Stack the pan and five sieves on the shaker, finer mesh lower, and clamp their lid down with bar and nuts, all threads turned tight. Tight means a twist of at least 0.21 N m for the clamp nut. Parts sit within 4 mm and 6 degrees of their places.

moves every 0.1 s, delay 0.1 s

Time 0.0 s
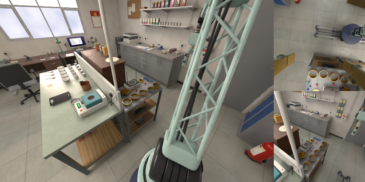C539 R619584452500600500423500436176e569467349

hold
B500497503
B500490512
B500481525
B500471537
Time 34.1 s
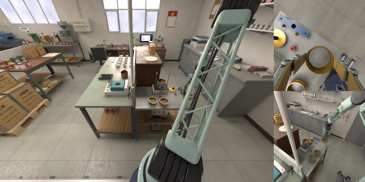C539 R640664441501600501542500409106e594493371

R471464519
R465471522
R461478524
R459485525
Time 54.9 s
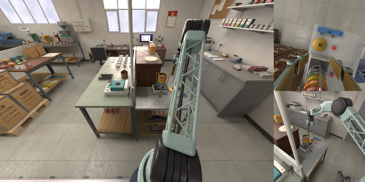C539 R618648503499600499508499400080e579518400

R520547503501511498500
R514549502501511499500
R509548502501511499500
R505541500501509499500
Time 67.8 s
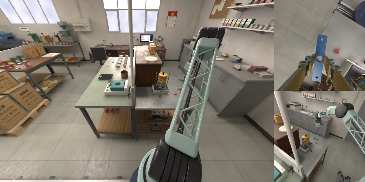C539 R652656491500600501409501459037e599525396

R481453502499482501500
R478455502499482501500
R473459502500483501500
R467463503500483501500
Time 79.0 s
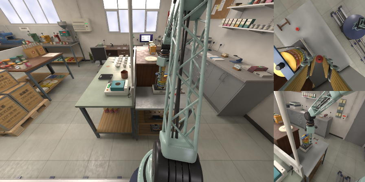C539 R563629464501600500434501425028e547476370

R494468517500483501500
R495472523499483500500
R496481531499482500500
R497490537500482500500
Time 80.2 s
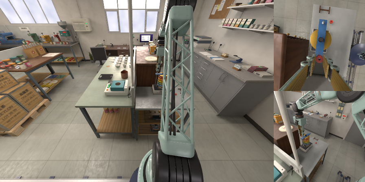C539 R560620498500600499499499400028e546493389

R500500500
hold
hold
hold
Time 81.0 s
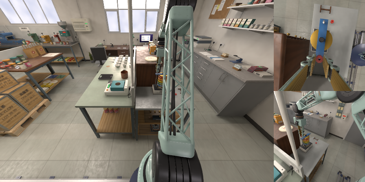C539 R560621498500600500498500400028e546493389

R500505500
R500506500
R500507500
R500507500
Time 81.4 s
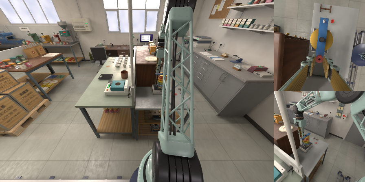C539 R560624498500600500498500400028e546494390

R500509500
R500509500
R500506500
hold
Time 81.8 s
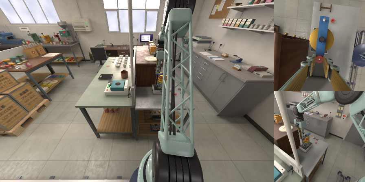C539 R560627498500600500498500400028e546495391

hold
R500502500500513500500
R500502500500526500500
R500502500500534500500
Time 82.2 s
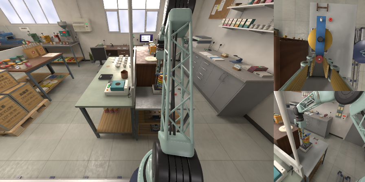C539 R560627498500600500485500401028e546495391

R500502500500538500500
R500502500500539500500
R500502500500540500500
R500502500500540500500
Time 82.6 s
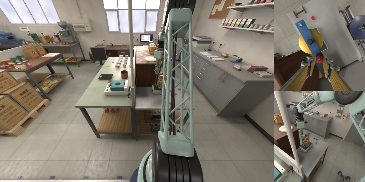C539 R560627498500600500434500425028e546495391

R500502500500540500500
R500502500500540500500
R500501500500540500500
R500501500500540500500
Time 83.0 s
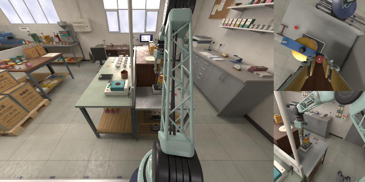C539 R560627498500600500401500484028e547495391

R499501500500540500500
R499501500500540500500
R499501500500539500500
R500501500500539500500
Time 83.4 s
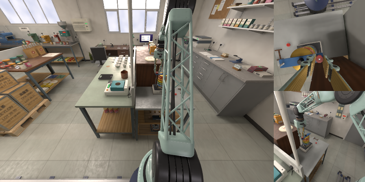C539 R560627498500600500407500537028e546495391

R499501500500539500500
R499501500500539500500
R499501500500539500500
R499501500500540500500
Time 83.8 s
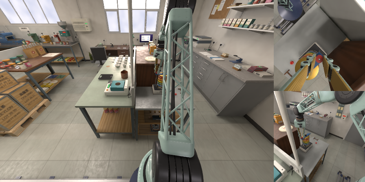C539 R560627498500600500451500587028e546495390

R499501500500540500500
R499501500500539500500
R499501500500539500500
R499501500500539500500
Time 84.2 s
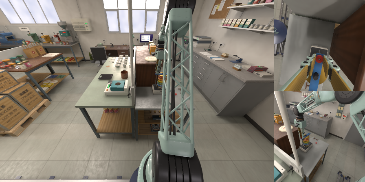C539 R560627498500600500510500599028e546495390

R499500500500539500500
R499500500500539501500
R499500500500540501500
R499500500500540500500
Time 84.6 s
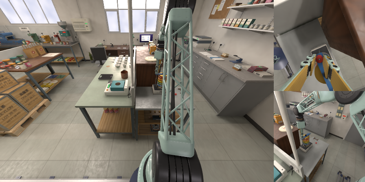C539 R560627498500600500559500581028e546495390

R499500500500539500500
R499500501500539501500
R499500501500537501500
R499500501500533500500
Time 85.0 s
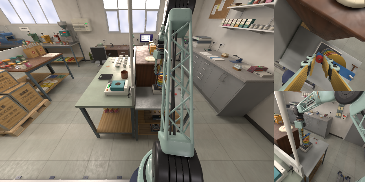C539 R560627498500600500597500526028e546495391

R499500501500523500513
R499500500500510500500
hold
R500500500
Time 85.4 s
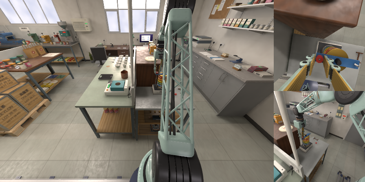C539 R560627498500600500600500504039e546495391

hold
hold
R500500500500493501500
R500500500500481501500
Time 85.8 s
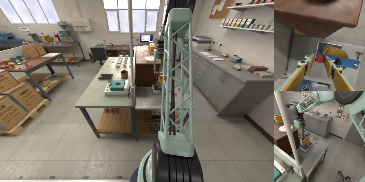C539 R560627498500600500600500506042e546495391

R500500500500470500500
R500500500500463500500
R500500500500461500500
R501500500500460500500
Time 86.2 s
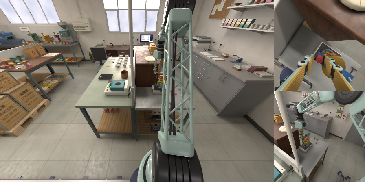C539 R560627498500600500585500552042e546495391

R500500500500460500500
R500500500500460500500
R500500500500460500500
R500500500500460500500
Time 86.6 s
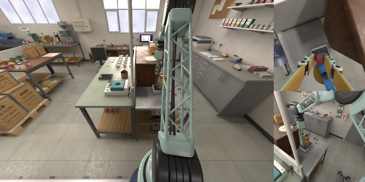C539 R560627498500600500532500595042e546495391

R500500500500460500500
R500500500500460500500
R500500500500460500500
R500500500500460500500
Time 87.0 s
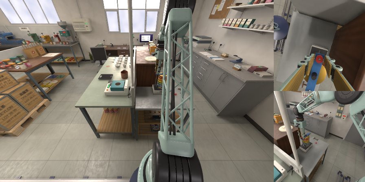C539 R560627498500600500471500596042e546495390

R500500500500459500500
R500500500500460500500
R500500500500460500500
R500500500500460500500
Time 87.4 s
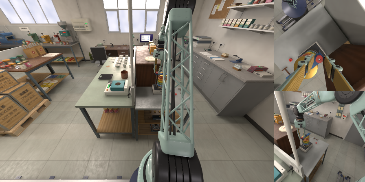C539 R560627498500600500420500560042e546495390

R500500500500460500500
R500500500500460500500
R500500500500460500500
R500500500500460500500
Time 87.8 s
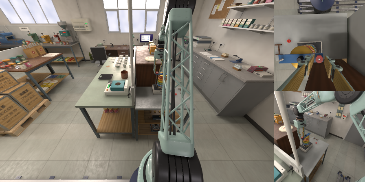C539 R560627498500600500401500510042e546495390

R500500500500459500500
R500500500500460500500
R500500500500460500500
R500500500500460500500
